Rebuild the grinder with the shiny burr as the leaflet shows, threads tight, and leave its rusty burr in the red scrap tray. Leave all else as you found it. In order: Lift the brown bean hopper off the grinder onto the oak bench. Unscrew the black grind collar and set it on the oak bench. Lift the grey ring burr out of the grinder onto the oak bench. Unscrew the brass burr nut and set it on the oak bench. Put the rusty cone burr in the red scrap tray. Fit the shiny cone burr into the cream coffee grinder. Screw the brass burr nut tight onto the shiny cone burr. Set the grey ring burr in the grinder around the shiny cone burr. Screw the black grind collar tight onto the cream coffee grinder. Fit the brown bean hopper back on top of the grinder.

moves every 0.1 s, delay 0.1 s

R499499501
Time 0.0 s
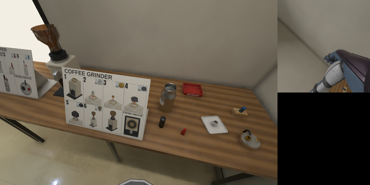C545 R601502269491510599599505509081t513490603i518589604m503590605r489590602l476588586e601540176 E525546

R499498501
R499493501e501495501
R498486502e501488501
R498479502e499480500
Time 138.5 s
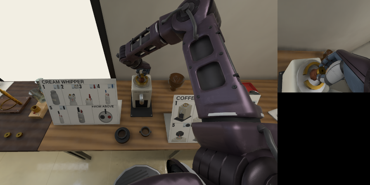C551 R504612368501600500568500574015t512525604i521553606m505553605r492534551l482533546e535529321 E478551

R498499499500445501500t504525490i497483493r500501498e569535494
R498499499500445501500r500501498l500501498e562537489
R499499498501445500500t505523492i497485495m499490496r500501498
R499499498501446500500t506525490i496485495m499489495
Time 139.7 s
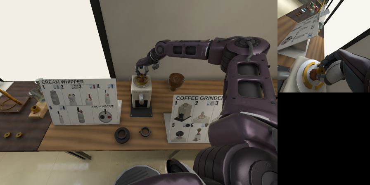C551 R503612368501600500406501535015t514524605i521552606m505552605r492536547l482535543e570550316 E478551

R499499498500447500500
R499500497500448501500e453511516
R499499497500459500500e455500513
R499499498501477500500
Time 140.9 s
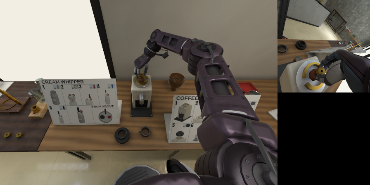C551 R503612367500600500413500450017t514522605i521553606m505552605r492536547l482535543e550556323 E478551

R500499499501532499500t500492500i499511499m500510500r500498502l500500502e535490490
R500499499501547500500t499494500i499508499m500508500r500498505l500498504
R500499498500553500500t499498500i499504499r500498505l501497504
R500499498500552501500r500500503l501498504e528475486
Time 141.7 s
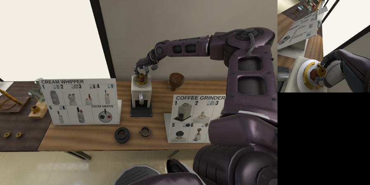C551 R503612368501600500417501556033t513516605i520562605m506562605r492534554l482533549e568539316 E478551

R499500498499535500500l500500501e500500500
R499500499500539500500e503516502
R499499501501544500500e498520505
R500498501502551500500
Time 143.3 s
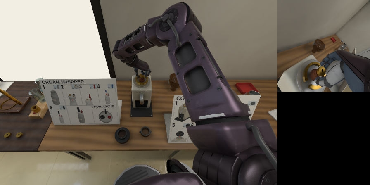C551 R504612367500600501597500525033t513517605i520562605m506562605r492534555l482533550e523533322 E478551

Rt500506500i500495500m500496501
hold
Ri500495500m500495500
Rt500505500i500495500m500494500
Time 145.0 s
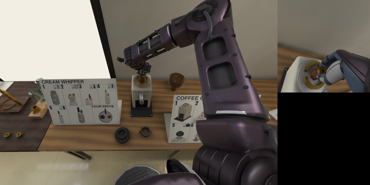C551 R503612367500600499547501588015t514526604i520553605m505554605r492533550l483533545e541531321 E478551

R499498498501445501500e564537489
R500498499501445500500t500516494i499491497r499501499l500501499
R500498499501445500500
R499499499500449500500
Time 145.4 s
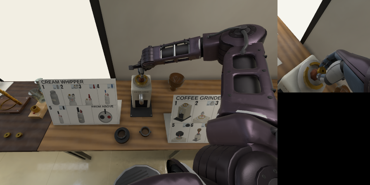C551 R503612367501600500464501593015t513525604i520553605m505554605r492534548l482534544e567543317 E478551

R499499499500456501500
R499498500501461500500r500501499l500501499e508508497
R499498500501463500500e507522499
R499498500501461500500e504532501
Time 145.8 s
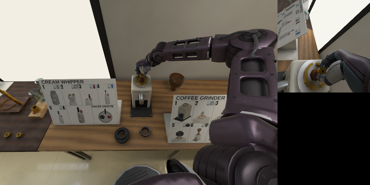C551 R503612367501600500420501560015t513525604i520552605m505553605r491535548l482535543e571546315 E478551

R500498500500459500500
R500498499500454500500
R499498499500449500500
R499499499500445500500
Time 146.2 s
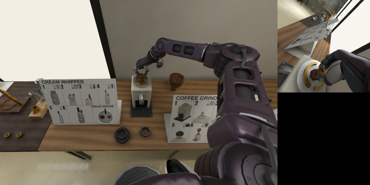C551 R503612368500600500400500502015t514525604i520552605m505553605r491535547l482535543e566557318 E478551

R499500499500446500500e448505518
R498499498500461500500
R498497499500481500500
R499497498t498518494r500501499
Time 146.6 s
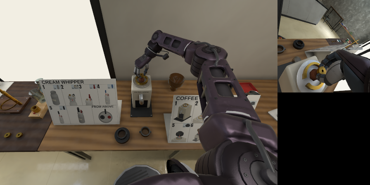C551 R503612368499600500412499453015t514525604i520552605m505553605r491535547l482535543e553558323 E478551

R499497498
R499497498
hold
hold
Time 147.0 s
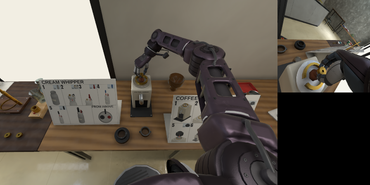C551 R503611368499600500413499452015t512525604i520552605m505554605r492536547l482535543e551558323 E478551

hold
R498496499e497495502
R498491498e499489501
R498483498e501486500
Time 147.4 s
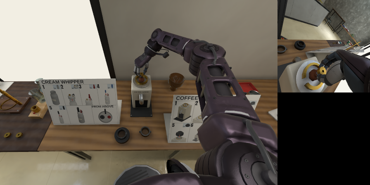C551 R503610368499600500412499452015t512525604i520552605m505554605r492536547l482535543e551557323 E478551

R498478496t502517495
R492478490500501499500e505484499
R484481482500502499500e509483497
R473489473500504499500t504517495e511487496
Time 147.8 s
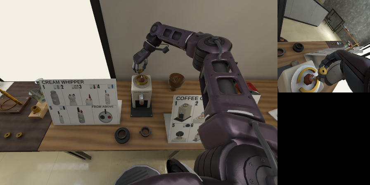C551 R501603366500600500412500452015t511525604i520552605m505554605r492536547l482535543e552552323 E478551

R465497465500505500500e509490497
R461508462500506500500
R462518463500507501500
R463527464499507501500
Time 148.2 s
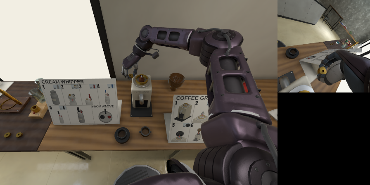C551 R486604351500600501408501460015t512525604i520552605m505554605r492536547l482535543e556547322 E478551

R464533466499506501500e488508504
R465536466500506500500
R465536467500507500500
R465536467500507500500
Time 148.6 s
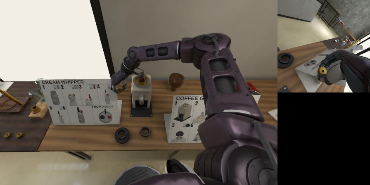C551 R474617340500600500406500467015t513525604i520552605m505554605r492536547l482535543e551550323 E478551

R465537466500506501500
R465536466501506501500
R466536466500507500500
R466536467500507500500
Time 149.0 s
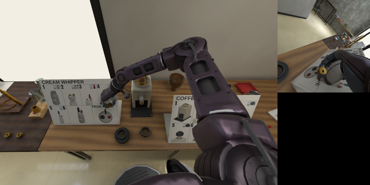C551 R458633325500600500403500477015t513525604i520552605m505554605r492536547l482535543e535554325 E478551

R466535468500507500500e438493494
R473528473e438487490
R481520478499503500500
R485513484500503501500
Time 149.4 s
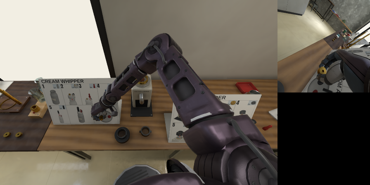C551 R448645315500600499401500483015t513525604i520552605m505554605r492536547l482535543e512550322 E478551

R486514487501504500500e473506491
R483516487502504500500e535566508
R476525477501505500500e475524489
R467535468501507499500e456528478
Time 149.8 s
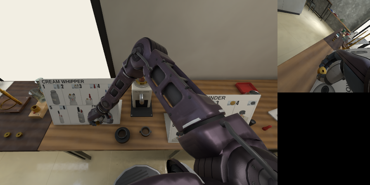C551 R443649312498600499401498487015t513525604i520552605m505554605r492536547l482535543e506551320 E478551

R465539467501507498500e460535476
R473537474500505500500e476542479
R484536483500504500500e549600491
R492534489e554596493
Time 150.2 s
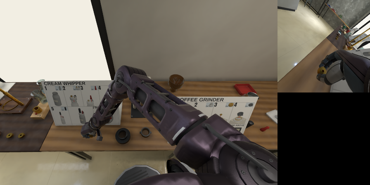C551 R431671300497600498400497494015t513525604i520552605m505554605r492536547l482535543e494574311 E478551

R497528496e551584493
R496527497e544577490
R495530496e543578488
R496531496e542578487
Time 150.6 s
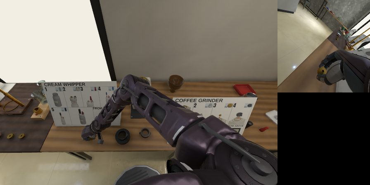C551 R430672299495600497400495494015t513525604i520552605m505554605r492536547l482535543e495577311 E478551

R496531496e542578487
Re542578487
Re542579487
Re542579487
Re541579487
Re541579487
Re541579487
R500500499500500500500
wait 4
R503501500501498500500
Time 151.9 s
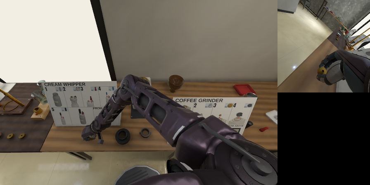C551 R430672299495600497400495494015t513525604i520552605m505554605r492536547l482535543e495577311 E478551

R506503500501496499500
R512506500501492498500t503517494i498491497
R516509501502490497500
R516511501502490497500
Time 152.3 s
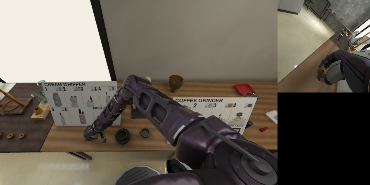C551 R434674300498600499401497485015t513525604i520552605m505554605r492536547l482535543e498579312 E478551

R513511501502492497500
R507510500501495498500
R503509499
R500507499500499500500
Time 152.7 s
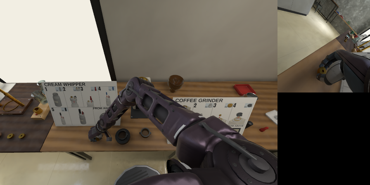C551 R438679300500600500403500477015t513525604i520552605m505554605r492536547l482535543e500582311 E478551

R500504499
hold
hold
hold
Rt501509498i499496499m500495499
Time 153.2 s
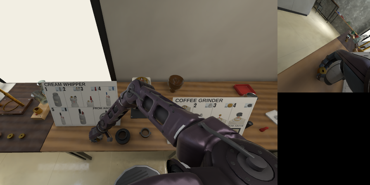C551 R438680300500600500403500476015t514525604i520552605m505554605r492536547l482535543e500583311 E478551

Rt499500500i500499500m500499500
Rt500498500i500502500m500502500
Rt500496500i500504500m500504500
Rt500491500i500510500m500510500r500500501l500500501
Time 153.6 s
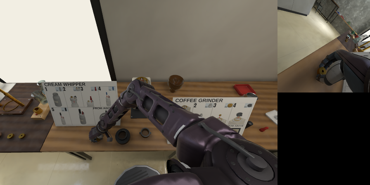C551 R438680300500600500403500476019t513523605i520554605m505555605r492536547l482535543e500583311 E478551

Ri500509500m500508500r500498505l500498504
Rt500495500r500499504l500499503
Rr500498504l501498503
Rr500500504l501499504
